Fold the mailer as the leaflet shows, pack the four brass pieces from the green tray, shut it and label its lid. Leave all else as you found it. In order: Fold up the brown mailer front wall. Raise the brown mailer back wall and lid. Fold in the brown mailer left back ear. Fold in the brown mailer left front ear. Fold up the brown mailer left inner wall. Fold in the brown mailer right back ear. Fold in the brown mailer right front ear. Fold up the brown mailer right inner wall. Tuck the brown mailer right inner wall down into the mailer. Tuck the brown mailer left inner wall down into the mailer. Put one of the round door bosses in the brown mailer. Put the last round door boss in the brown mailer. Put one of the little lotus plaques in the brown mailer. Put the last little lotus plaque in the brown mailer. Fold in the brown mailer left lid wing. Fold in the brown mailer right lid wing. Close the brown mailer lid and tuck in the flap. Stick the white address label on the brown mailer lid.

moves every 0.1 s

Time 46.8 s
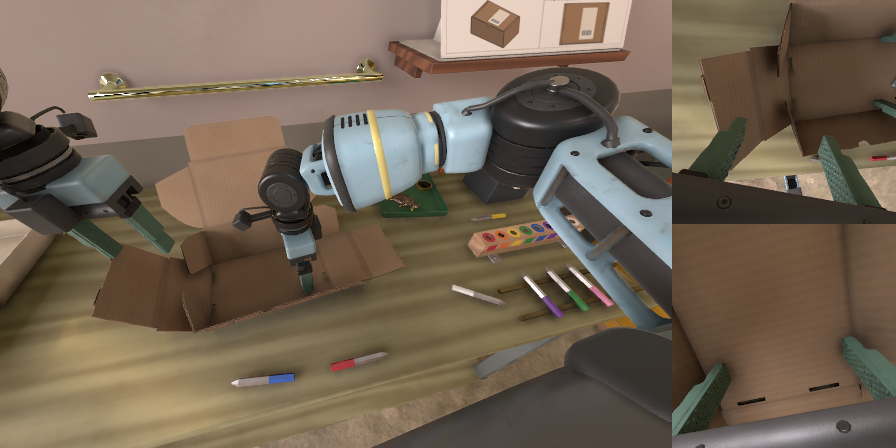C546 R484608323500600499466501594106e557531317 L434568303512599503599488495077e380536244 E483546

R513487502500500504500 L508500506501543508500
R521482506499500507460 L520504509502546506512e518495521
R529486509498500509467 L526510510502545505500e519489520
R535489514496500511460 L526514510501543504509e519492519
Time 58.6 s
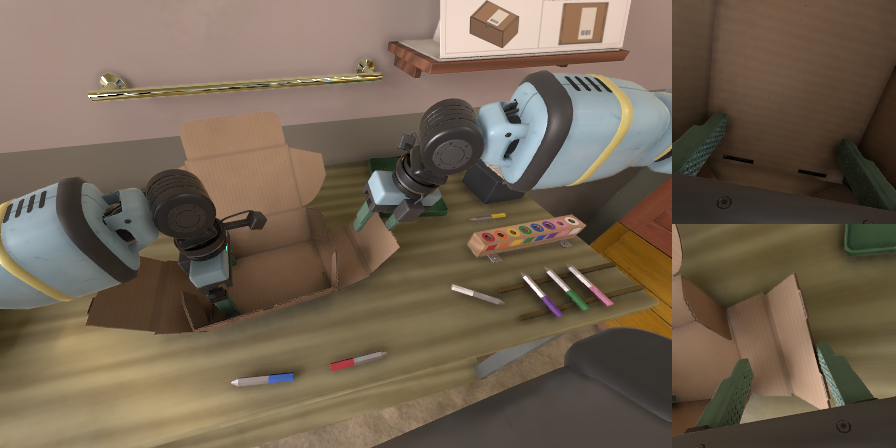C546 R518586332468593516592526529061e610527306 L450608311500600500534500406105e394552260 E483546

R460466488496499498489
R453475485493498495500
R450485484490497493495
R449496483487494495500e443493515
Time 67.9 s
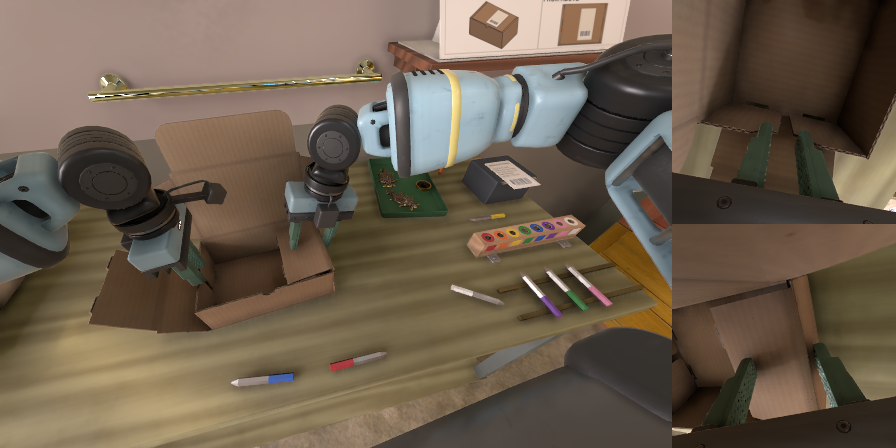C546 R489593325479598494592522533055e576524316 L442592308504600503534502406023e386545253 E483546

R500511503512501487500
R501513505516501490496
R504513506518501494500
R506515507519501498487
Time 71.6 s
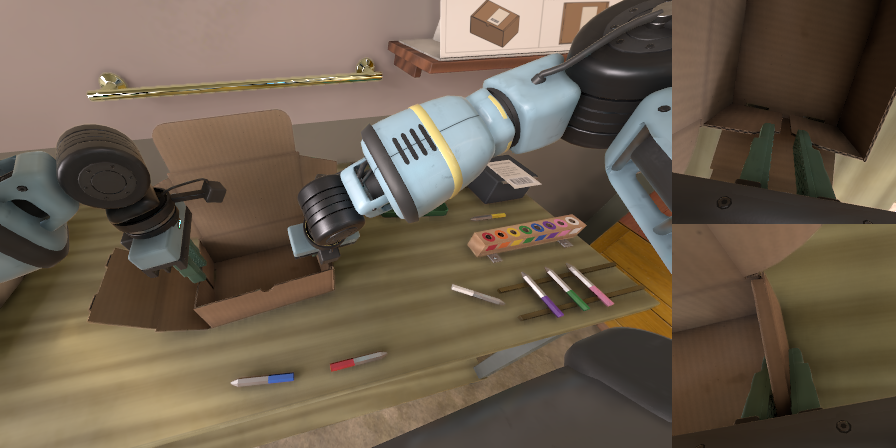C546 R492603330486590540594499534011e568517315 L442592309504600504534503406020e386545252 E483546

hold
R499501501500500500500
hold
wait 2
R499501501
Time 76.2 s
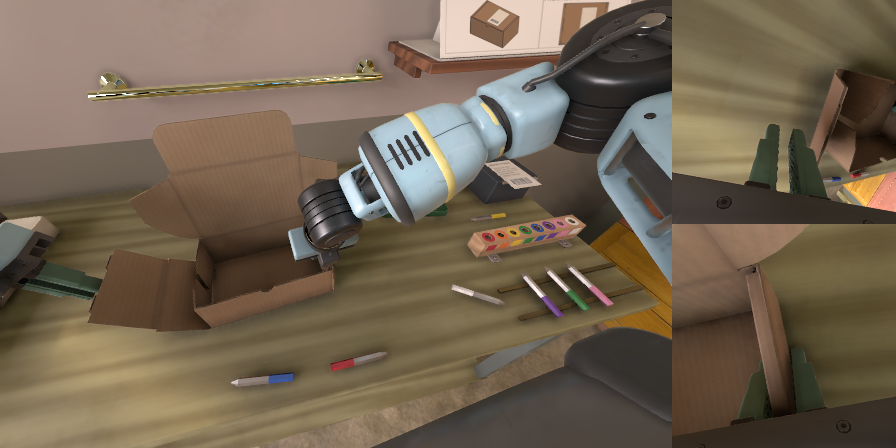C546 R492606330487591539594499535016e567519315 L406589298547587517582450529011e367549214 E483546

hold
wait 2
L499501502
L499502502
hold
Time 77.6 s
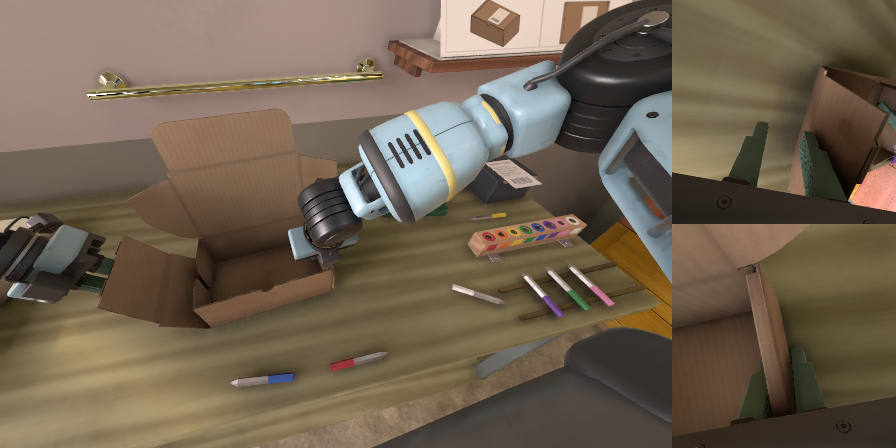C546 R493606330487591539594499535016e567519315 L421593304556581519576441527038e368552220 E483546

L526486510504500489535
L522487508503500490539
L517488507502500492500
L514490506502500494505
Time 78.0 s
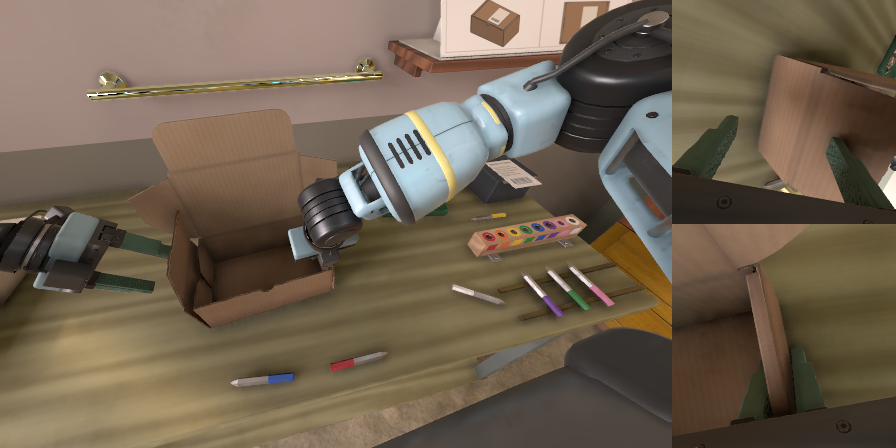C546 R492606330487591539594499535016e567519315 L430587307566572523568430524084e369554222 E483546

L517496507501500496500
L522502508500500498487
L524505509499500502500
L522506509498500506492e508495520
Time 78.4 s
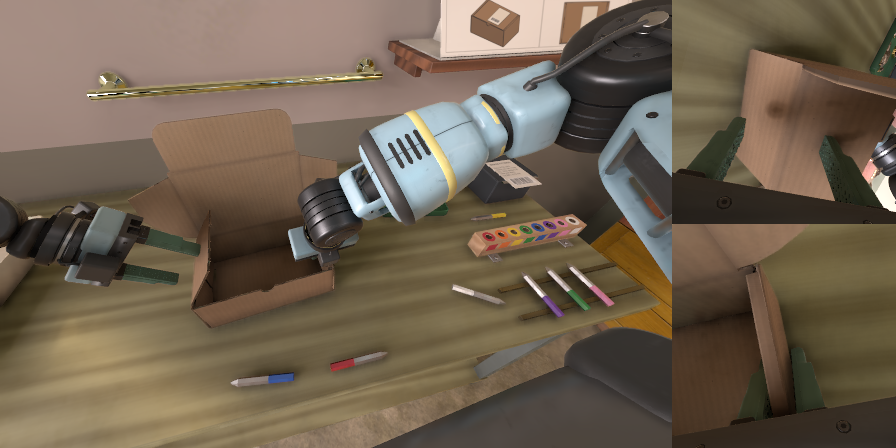C546 R493606330487591539594499535016e567519315 L439587310566572523567430524065e371555227 E483546

L519506508497500509500e509490523
L516506506496500512500
L512507504495501515500
L507507504494501517496
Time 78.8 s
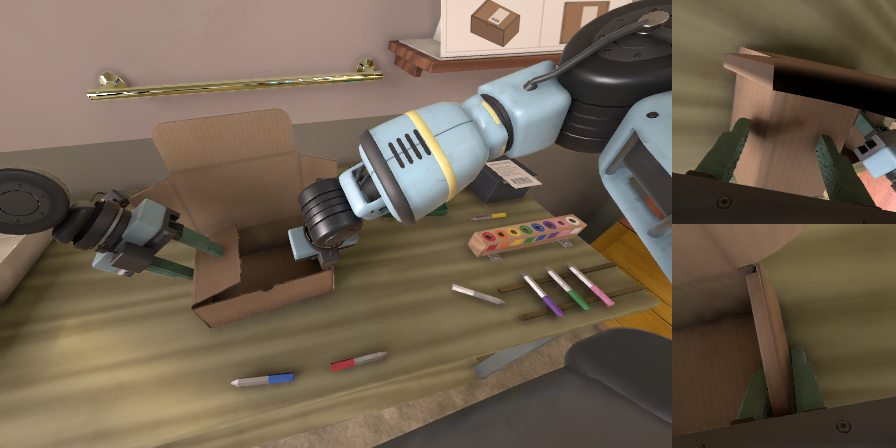C546 R493606330487591539594499535016e567519315 L446589312552584518579445528059e375551237 E483546

L503507503494500517500
L500506502495500516500
L499506501496500514500
L499506501496500513496
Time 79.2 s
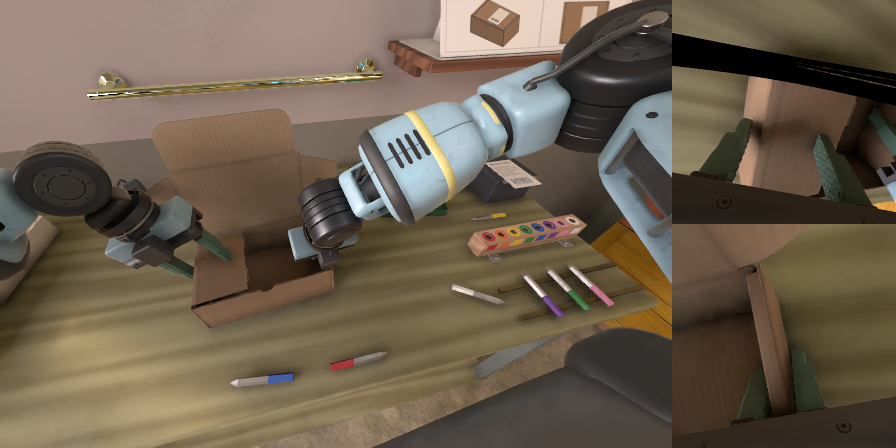C546 R492606330487591539594499535016e567519315 L446591312532594511589466531056e380546245 E483546

L499507501495500513500
L499507501496500513500
L498509502500499516500
L496512502504499519495e512488513
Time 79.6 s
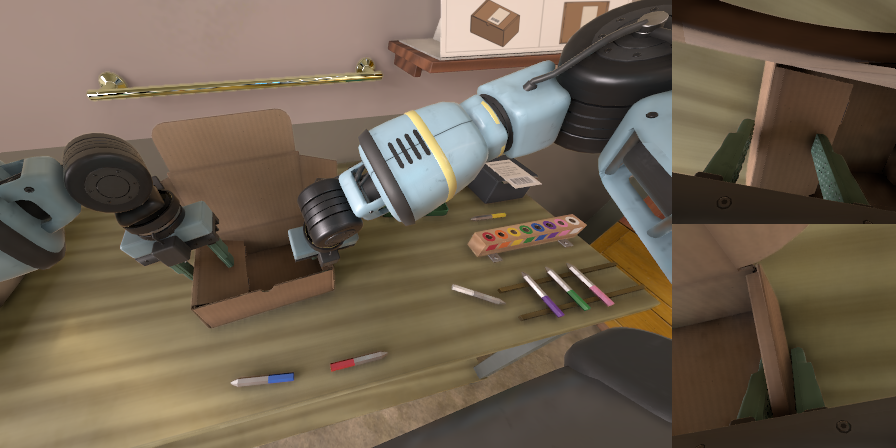C546 R492606330487591539594499535016e567519315 L445594312510599509594487533051e386542252 E483546

L495514503509499518500
L494516503513499515488
L493517502516499511500
L493518502516500509490
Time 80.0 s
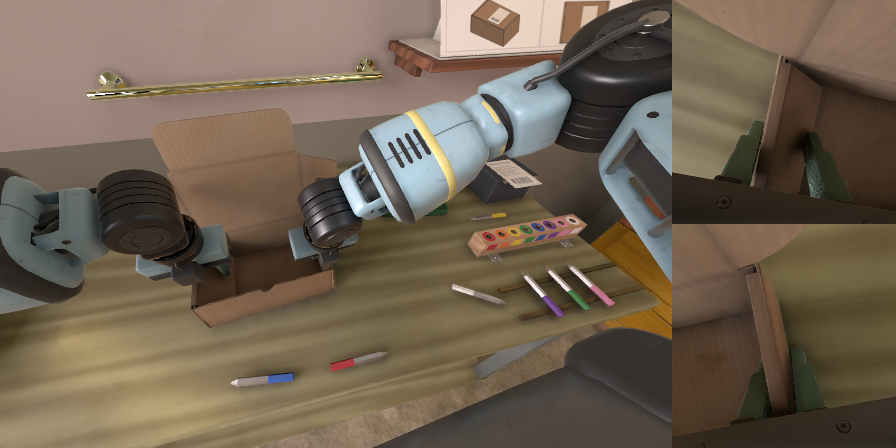C546 R492606330487591539594499535016e567518315 L443600313489595528594501533032e387540254 E483546

L493516502513500507494
L495514501509500505495
L494508500505500501500
L491506498502500498480
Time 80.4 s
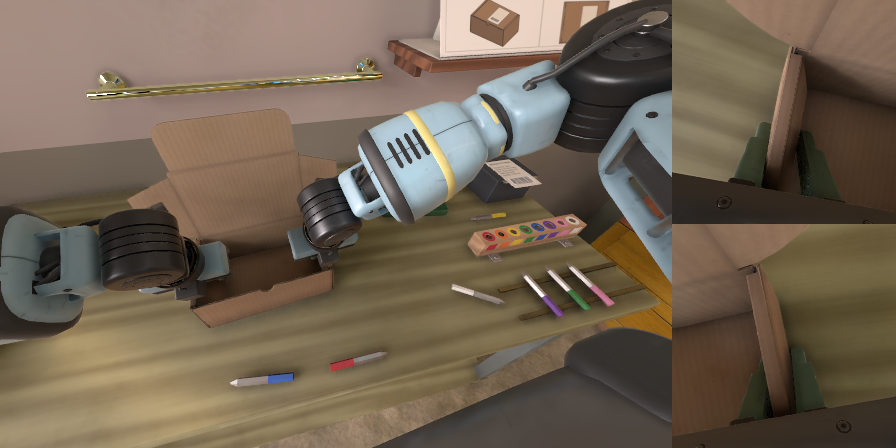C546 R492606330487591539594499535016e567518315 L442603313487591540594499533023e385542251 E483546

L492506499
L493506500
L495507501
hold
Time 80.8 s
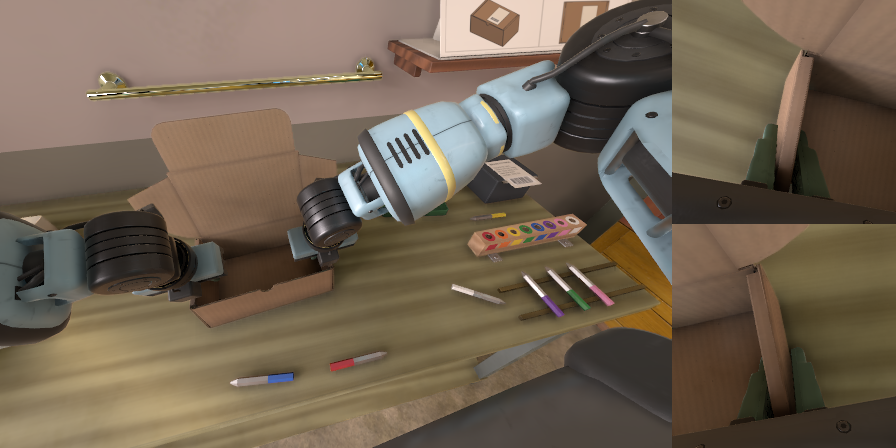C546 R492606330487591539594499535016e567519315 L441602313488590541594497533014e383543249 E483546

L495508501498500503495
L495508501498500502509
L495510501498500502490
L496512501
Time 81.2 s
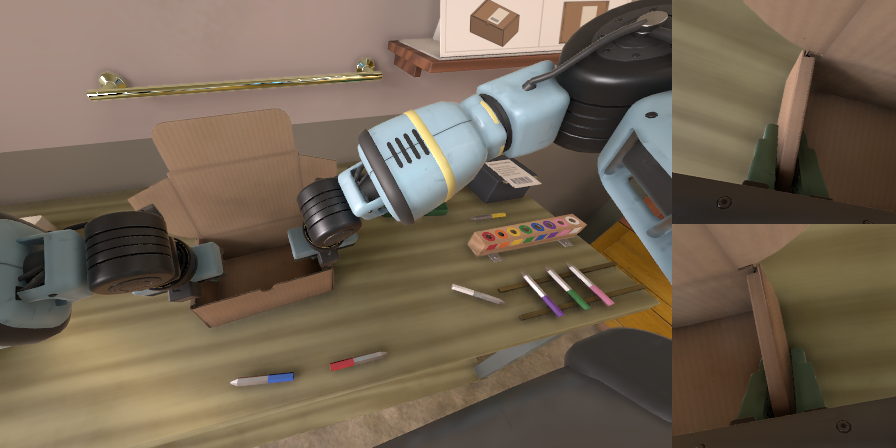C546 R492606330487591539594499534016e567519316 L440603313486590541594499534009e383543249 E483546

L496515501498500502510e503502503
L499518502499501500497
L499519502
hold
L499520502
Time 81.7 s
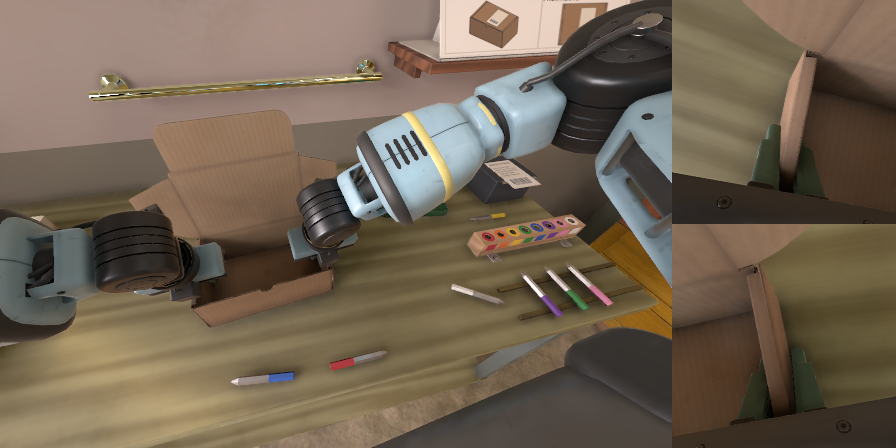C546 R492606330487591539594499534016e566519316 L440603313485590540594501534008e384542251 E483546

L499521502499501499507
L499523502
L499522503
L497516504
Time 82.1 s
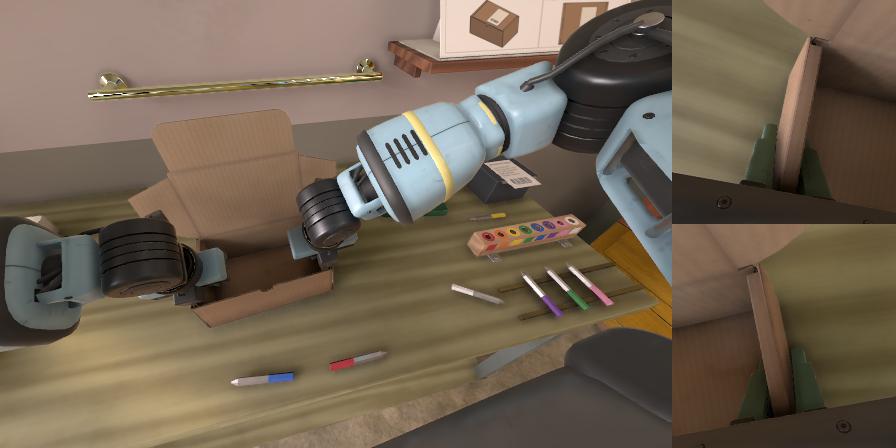C546 R492606330487591539594499534016e566519316 L440606313486591539594500533015e384544250 E483546

L497519504
hold
hold
L496518504
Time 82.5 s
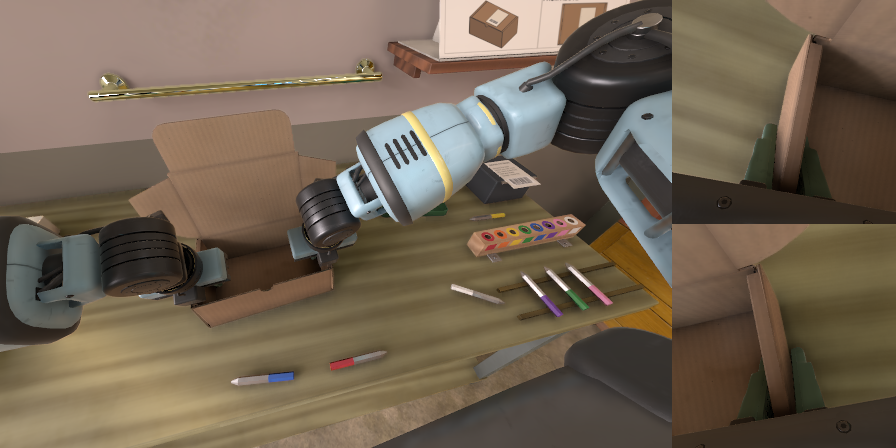C546 R492606330487591539594499534016e566519316 L440606312487592538594499533015e384544251 E483546

hold
hold
R502497501500500499511 L496510504
R502483498497501498515 L496504504502500502493
R502467496495501498500 L496502505
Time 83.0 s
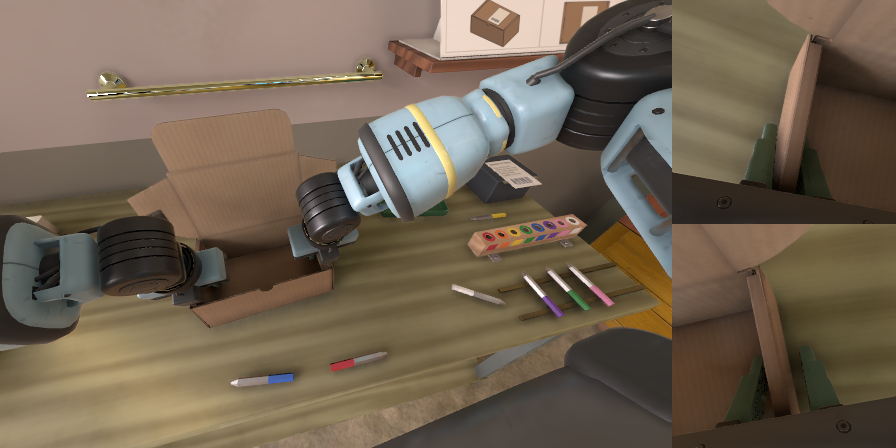C546 R493603329489593536594498534031e568517315 L440606312487592538594500533010e384544250 E483546

R504459494493501498500e511476491
R512459495493501498500e518479491
R520462499493502498500e528493495 L497503503
R531468506494503498500e537502496 L487503503
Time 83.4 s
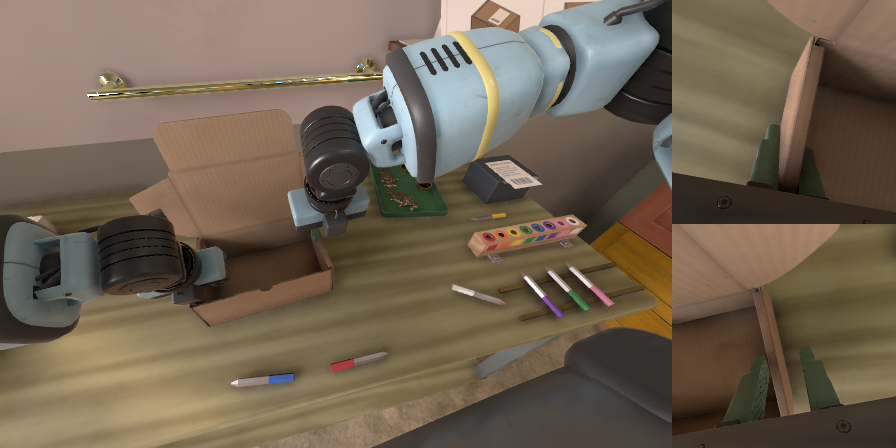C546 R498586327493596527595498532031e576510312 L440606312487592538595500533009e384544250 E483546

R541476514496504499513 L476504504
R548483522498505499500e547512493 L470504503
R553488528499506499531e547515491 L469504502
R555494534500507500500e542512488 L469504503
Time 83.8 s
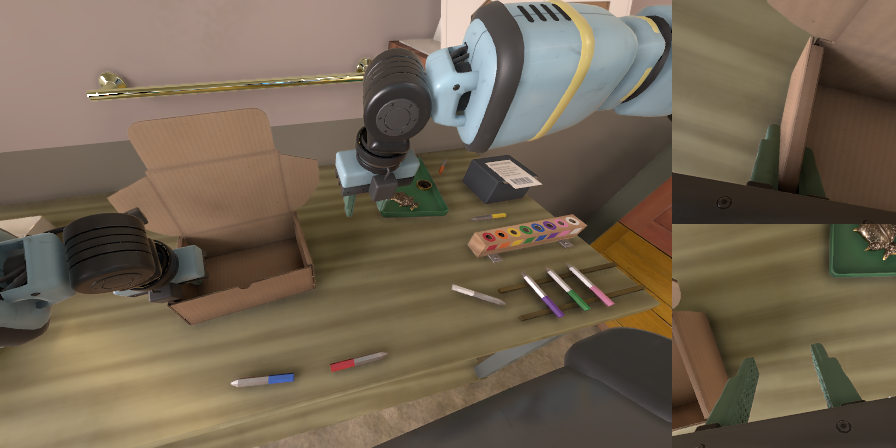C546 R518577336495597524597498526058e595514309 L430606313487592538594500533009e379544243 E483546

R553496537501507500530e537508486 L469504503502500501500
R552497540500506499500 L469504503
R552497540500506499529 L471503503502501501517
R552498540500506500500 L481502502
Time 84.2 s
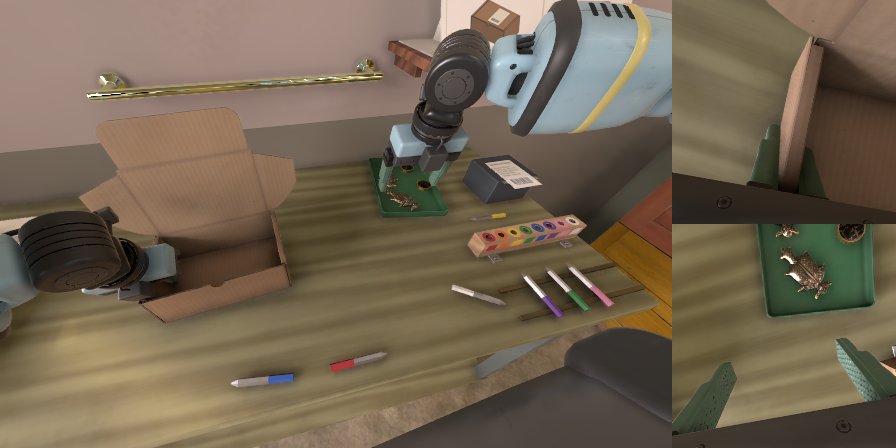C546 R540575353498597524599498517103e610519303 L418606313486591538594500533010e375544236 E483546

R548498537500506500500e516507492 L491497500501500500519e497495495
R530500523e508502495 L498480497497500499500
R510500508 L500460493493501497503
L499452489491503497500
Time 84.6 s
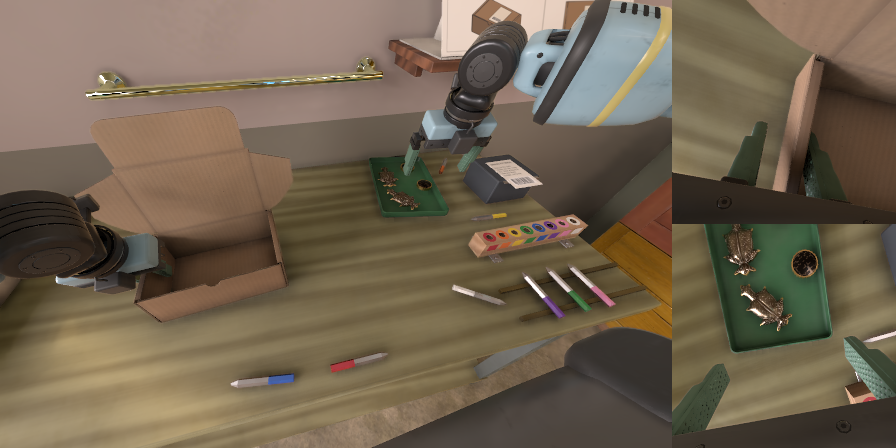C546 R553575363499597524599499511110e614520301 L416597312488593534594500533032e374538234 E483546

L497455488490506497500
L493461490491511498500
L489466491493517498505
L484471492495522498500e495490486
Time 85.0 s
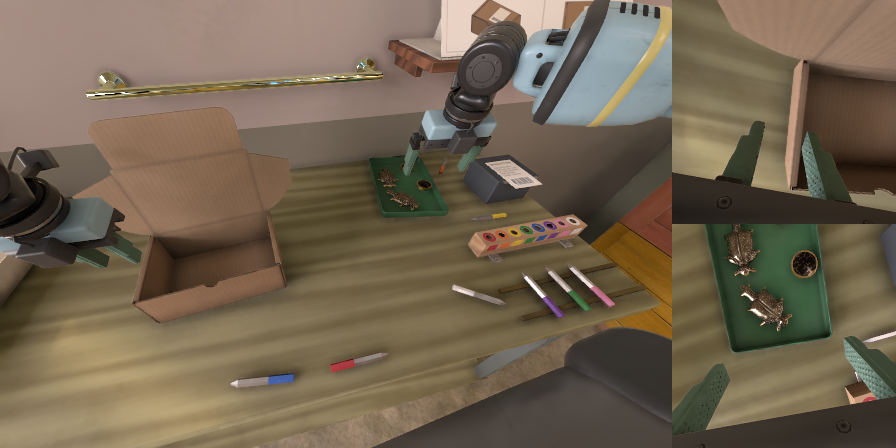C546 R553575363499597524599498511110e614520301 L414580307496597523598500517037e373532231 E483546

L480474492496526498500e494492484
L479477492496529498500e495494486
L479478492496530498504
L478477492497530498500
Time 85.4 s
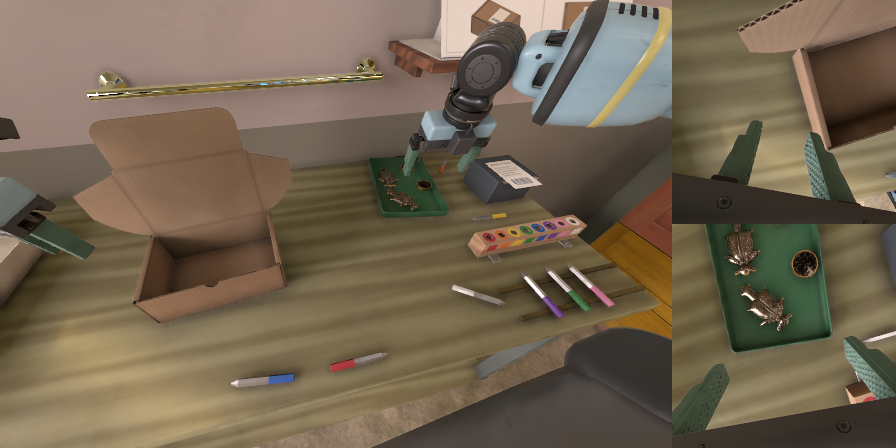C546 R553575363499597524599498511110e614520301 L405570304508598516597496477041e371529225 E483546

L478477491497530498500
L477478491497530499500
L479479492497528499500
L487487495498518499500
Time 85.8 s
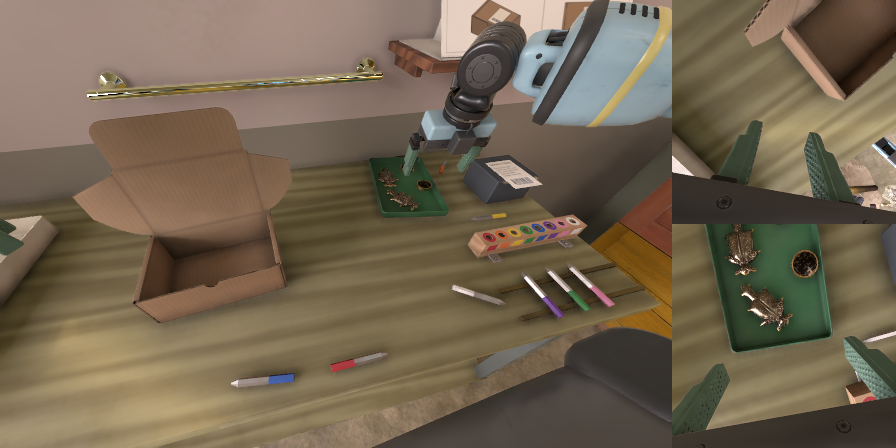C546 R553575363499597524599498511110e614520301 L396560300516598507579492439041e371528224 E483546

L496496498499506500503
hold
hold
L500500500500500500500
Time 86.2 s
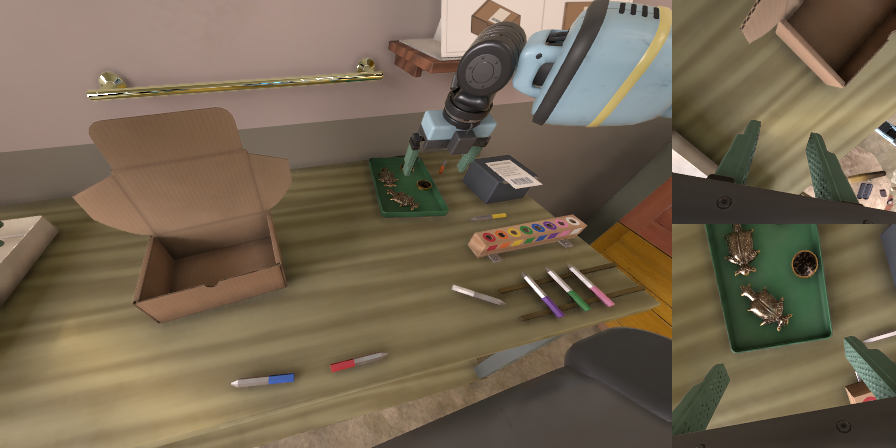C546 R553575363499597524599498511110e614520301 L395559299517598505575491435044e371528225 E483546

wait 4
R501500500 L500500499
R501500499
hold
hold
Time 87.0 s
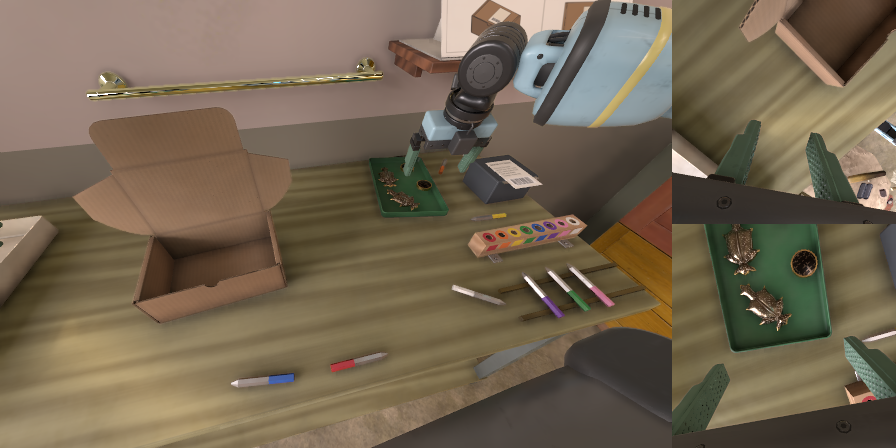C546 R553575363499597524599498511110e614521301 L395559299517598505575491435044e371528224 E483546

hold
R508508514504488502489
R517517527507475504477
R522522532507470505500
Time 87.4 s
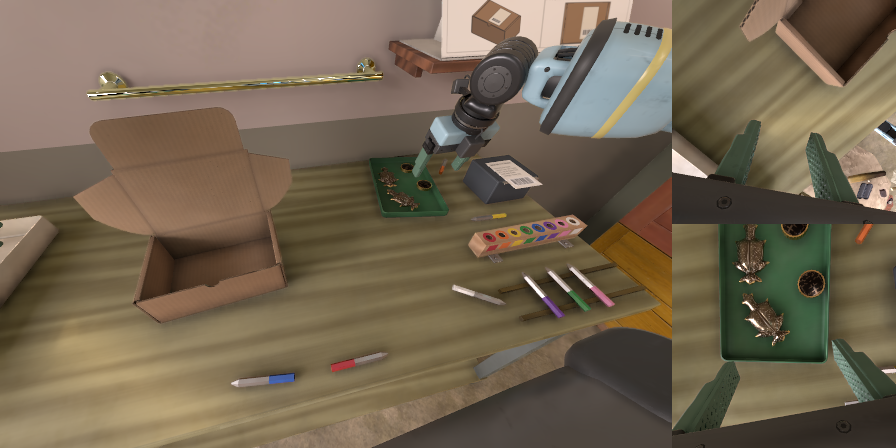C546 R557579370489595528594501534087e618524300 L395559299517598505575491435044e371528224 E483546

R520521530507471505487
R516520528508472505500
R513519527508473504495e501513501
R507519525507475504500
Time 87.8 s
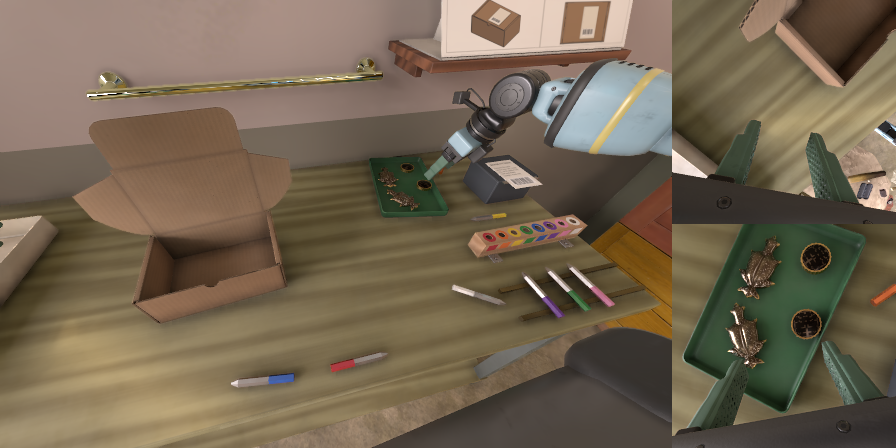C546 R564588382469591529573502569071e620532299 L395559299517598505575491435044e371528224 E483546

R502519522506477503495
R498519519505479503500
R496517517505481503500
R496511510504488502500
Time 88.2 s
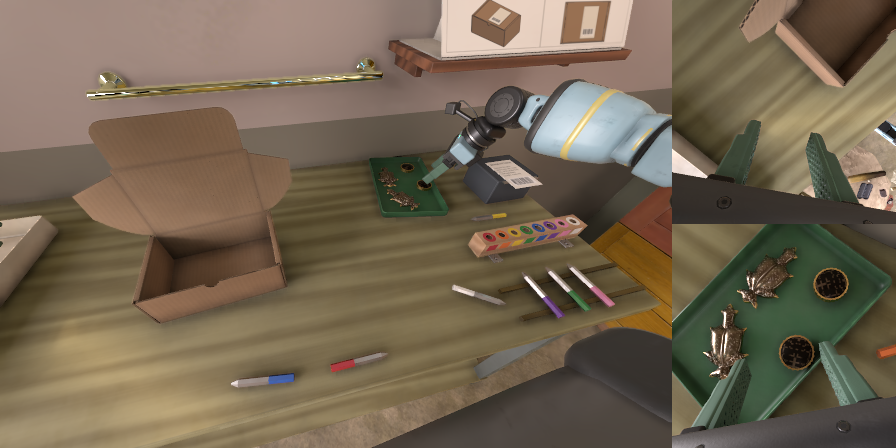C546 R562595390457587525550500587066e615539304 L395559299517598505575491435044e371528224 E483546

R498504503
R500500500
hold
R500501501500500500485
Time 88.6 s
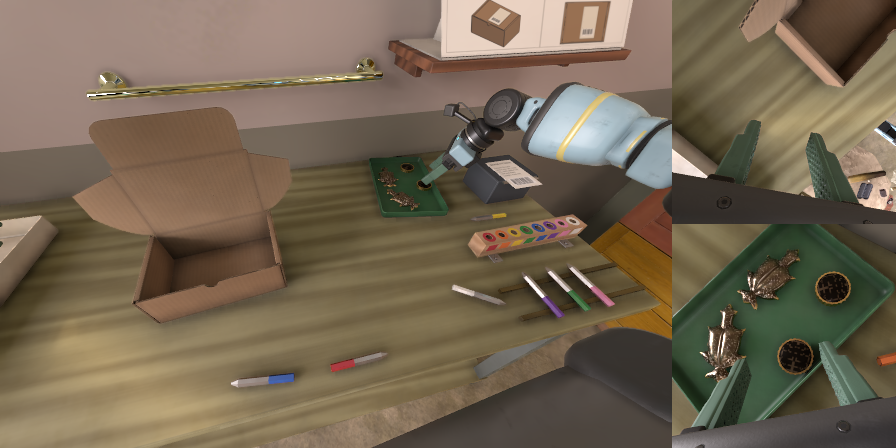C546 R562596390456586525549499587065e614540305 L395559299517598505575491435044e371528224 E483546

R499508504
R498515507
R497517507
R499516505
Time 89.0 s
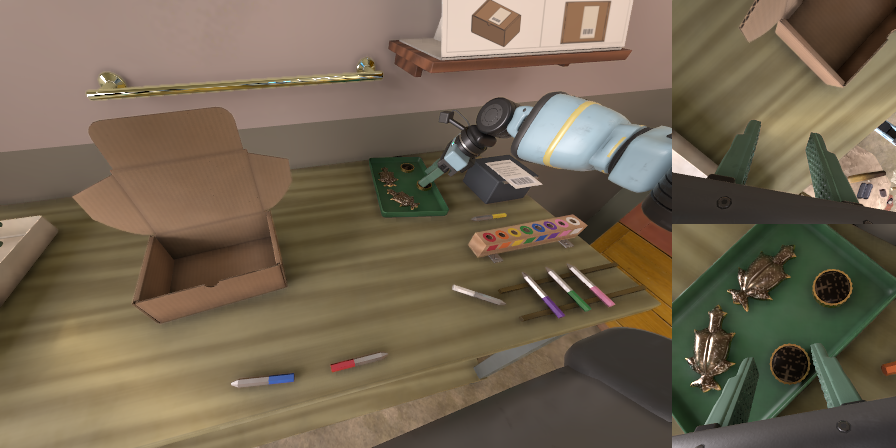C546 R561601393456586525548500588051e611542307 L395559299517598505575491435044e371528224 E483546

R500515502
R500514501
R500509500
R501504500499501499475
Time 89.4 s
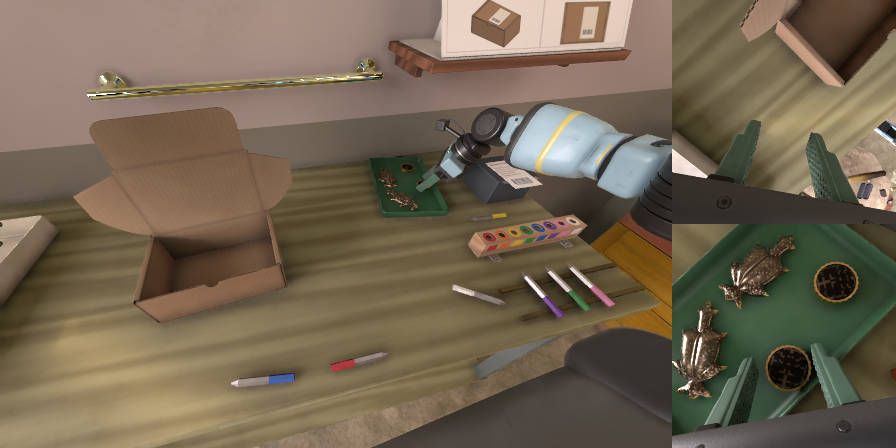C546 R561606393456586525548499588051e610545307 L395559299517598505575491435044e371528224 E483546

hold
hold
hold
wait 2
R501488493e509490494
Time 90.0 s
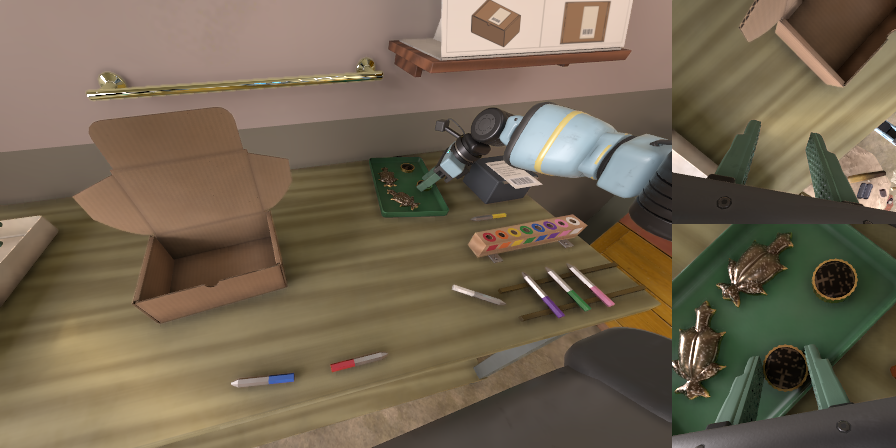C546 R561606393457587525549500587040e609545308 L395559299517598505575491435044e371528224 E483546

R500475485e517483489
R495468478500501500500
R487472472499502500500
R476477467498505499500
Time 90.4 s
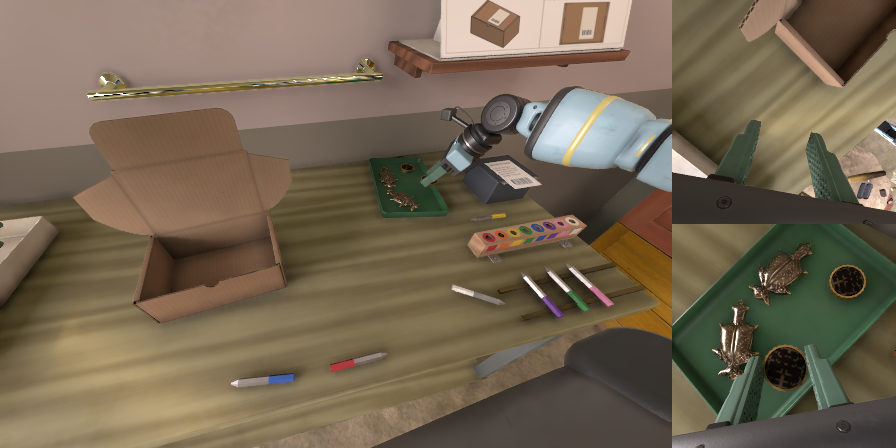C546 R559595385458587525551500586040e617538302 L394559299517598505575491435044e371528224 E483546

R467480464497507499500
R457483464497508498500e499483499 Le500501500
R450486466496509498500e489482506
R446487466496509497500e481482511 Le500497499
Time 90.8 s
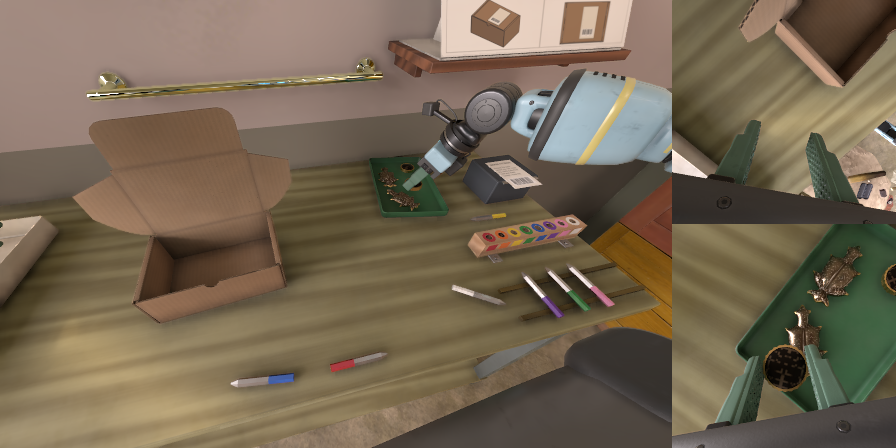C546 R542588369464589526560501580040e618531301 L395559299517598505575491435044e371528224 E483546

R446487466496510497500e475481514
R446486466496510498500e470479515
R446487466496510498500e464480516
R446487466496510498500e460480515 L500500500
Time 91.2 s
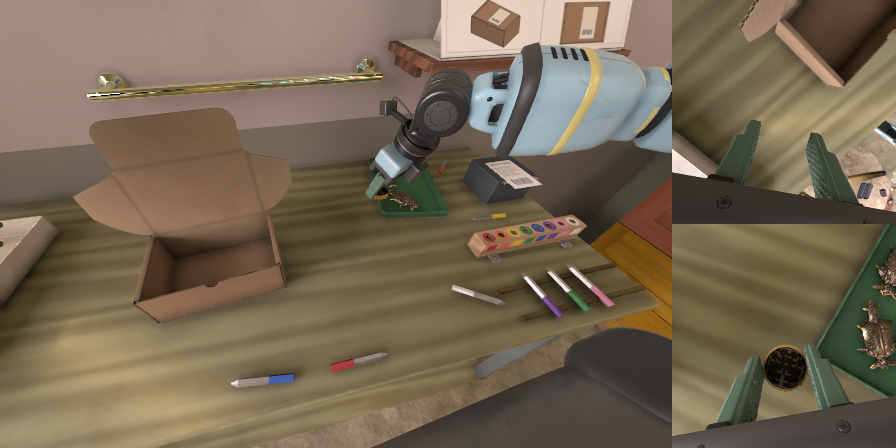C546 R520583354472592526571502570040e605523307 L395559299517598505575491435044e371527224 E483546

R446486466496510498500e455480514
R447488466496510498500e451481512
R446490467497510498500e446481509
R445493468497510498500e442483506
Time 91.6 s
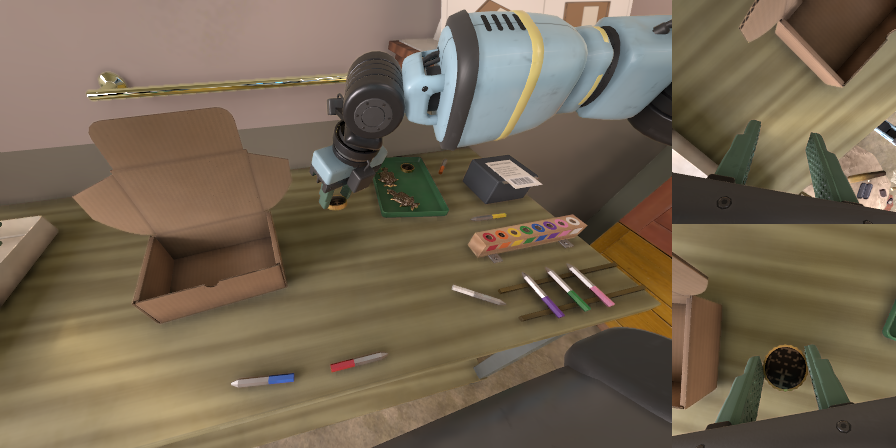C546 R497578339479594525581502559040e584514312 L395558299517598505575491435044e371527224 E483546

R444495469496510498500e439488503
R443499470496510498500e436493500
R443503471496509498500e435498496
R443504471497509498500e436500491
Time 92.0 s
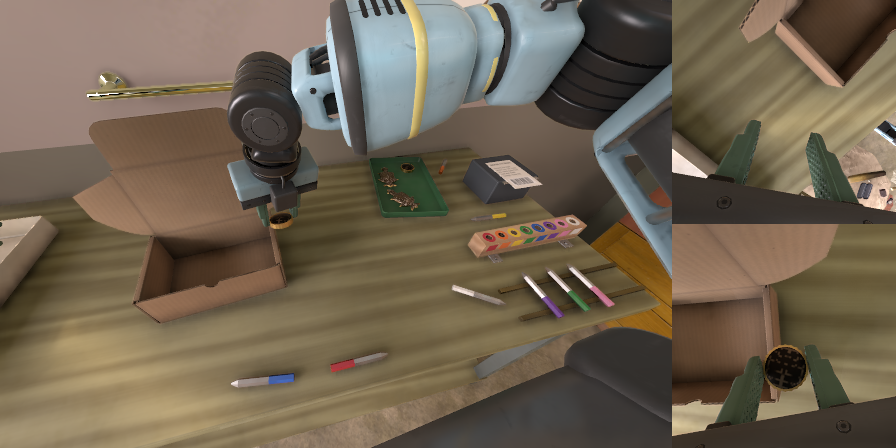C546 R473577326487596523589502546040e557511311 L395558299517598505575491435044e371527224 E483546

R446507473497509498500e438506488
R451513476498507498500e446509486
R460521481498506499500
R471530487499504500500
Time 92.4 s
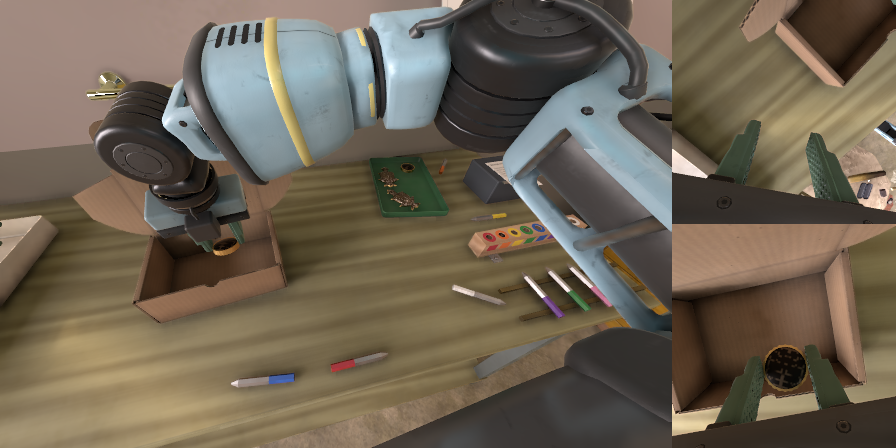C546 R453583315492598520594500535040e533515306 L395558299517598505575491435044e371527224 E483546

R481537492499502500500
R490538496
R496535499e491517500
R499530500
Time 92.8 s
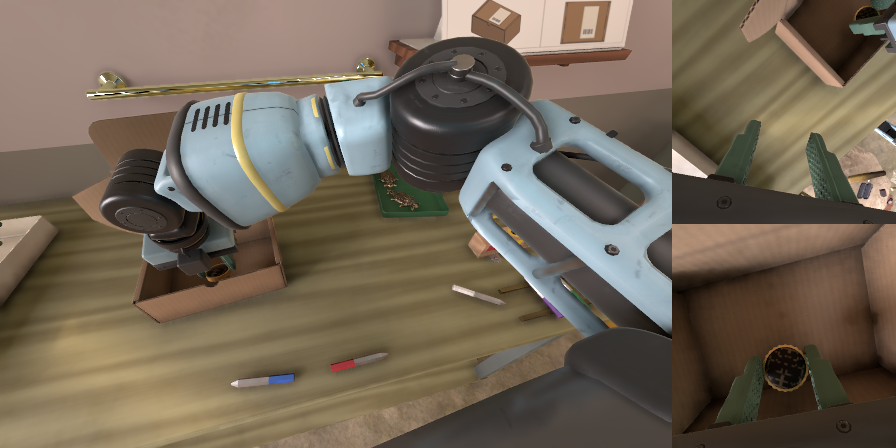C546 R447598313493598520594500534040e526524305 L395558299517598505575491435044e371527224 E483546

R501523500
R501518500
R500513500
R500508500
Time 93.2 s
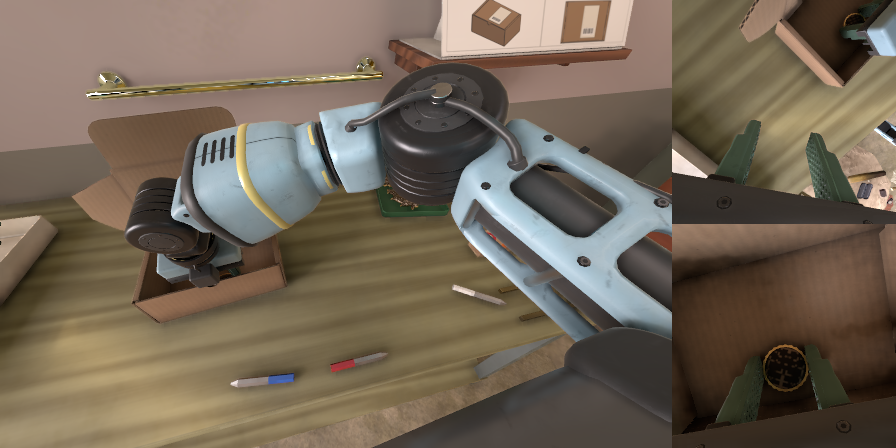C546 R447606313493598520594500534040e525528305 L395558299517598505575491435044e371527224 E483546

R500507500500500499511
hold
hold
hold
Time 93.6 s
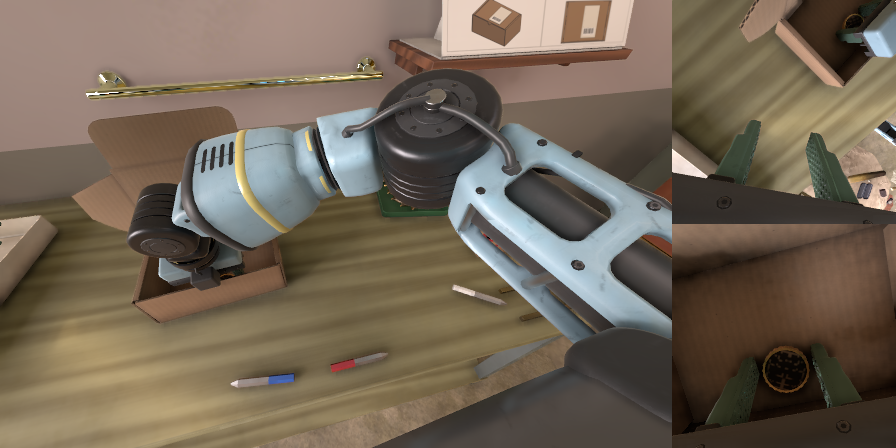C546 R447607313493598520594499533051e524529305 L395558299517598505575491435044e371527224 E483546

hold
hold
R501478500
R501457500e507475498
R504450501e510471498
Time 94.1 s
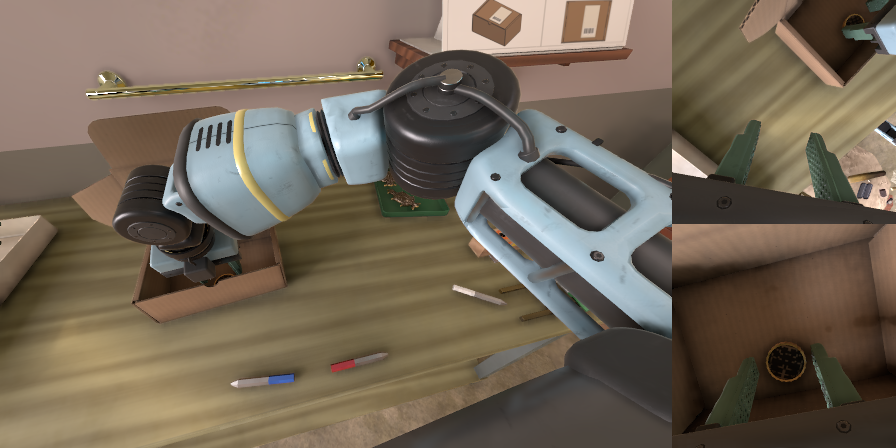C546 R448598313493598520594499534051e526524304 L395558299517598505575491435044e371527224 E483546

R509456503e513473499
R519463508502500501500e523476504
R529471514503500501500e533479508
R541480520504500502500e544482511
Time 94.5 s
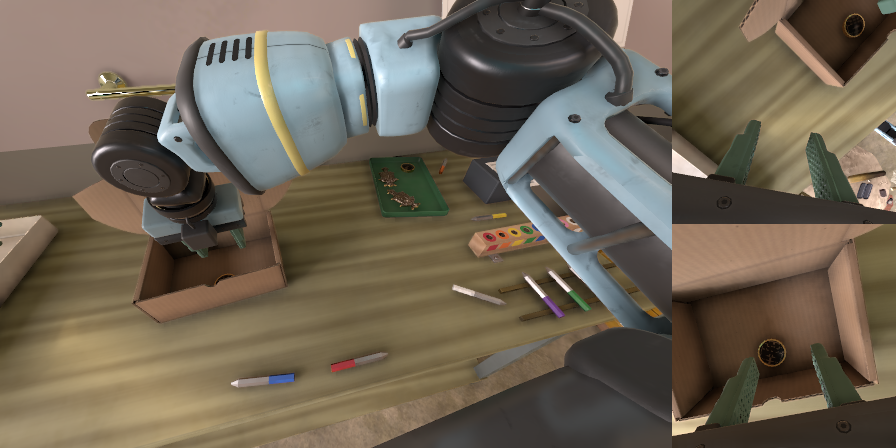C546 R455583316492597523594500534051e536514306 L395558299517598505575491435044e371527224 E483546

R550487525505500502500e552484511
R556492528506500501500e557489510
R557493530507500502500e559492507
R557495531506500502500e558497504
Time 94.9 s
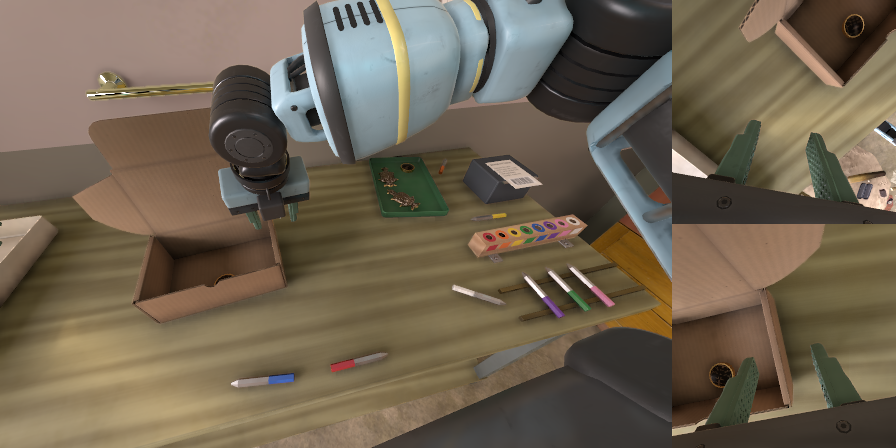C546 R478578328489594531594500534051e560508311 L395558299517598506575491435044e371527224 E483546

R555497533506500502503e555499500
R552501537506501501500e550503498
R549503540506501501500e547508497
R547506543506500502500e545518498
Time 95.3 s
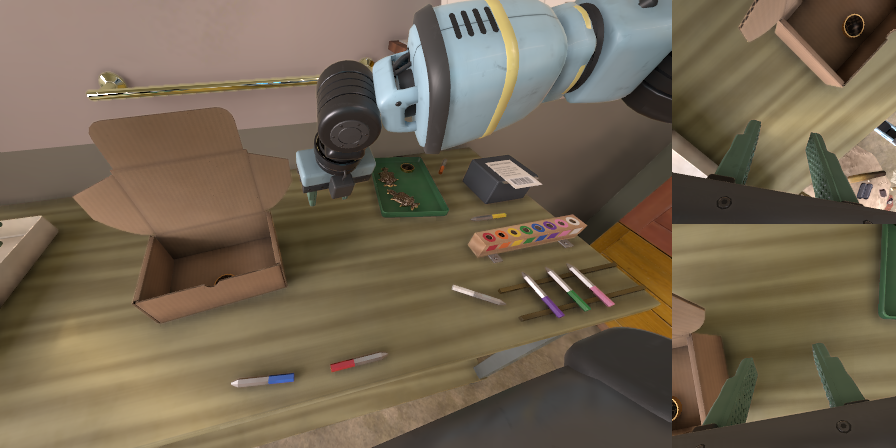C546 R500578344486591539594500533054e582510311 L395559299517598505575491435044e371527224 E483546

R546508545506500502505e543527499
R546509547507500501500e537525497
R545509547507500502503e533517493
R545509546507500502500
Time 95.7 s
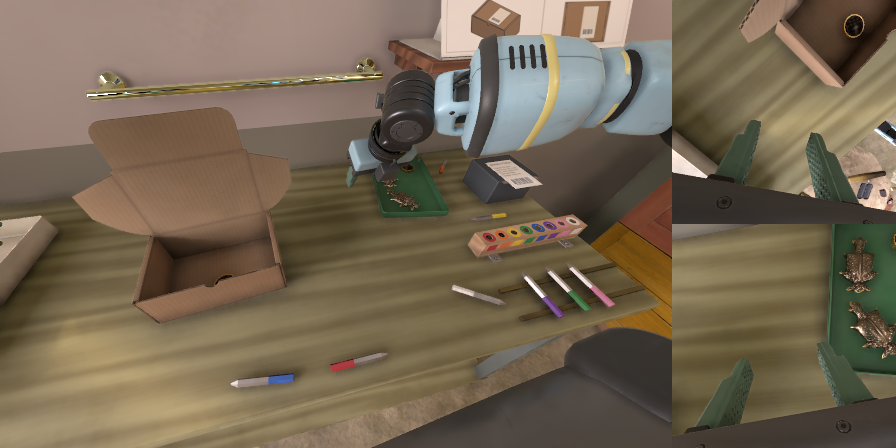C546 R519581364483586547594500534062e599519309 L395558299517598505575491435044e371527224 E483546

R545509546506501502503
R545509546506501502500
R545508546507500502500e517513494
R545508546507500501500e513512495
